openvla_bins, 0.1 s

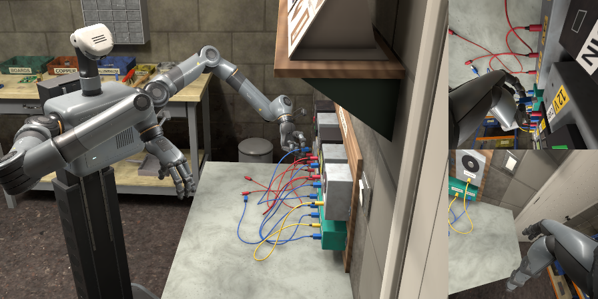R -136 92 1302, 3 89 45, 73 29 -62, 96, tips 17 -13 122, 29 106 123, 6 107 125, -18 107 121. L 300 3 1770, 43 43 -80, 25 -90 -35, 0, tips 14 -34 107, 25 -57 110, 6 -45 64, -14 -43 56. Base. Camera 1002, -3 -89 -45

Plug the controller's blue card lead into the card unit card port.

128 128 128 128 128 128 255 128 128 128 128 128 128 128 128 128 128 128 128 128 128 128 128 128 128 0 127 131 131 128 126 131 128 128 127 128 128 128 128 128 128
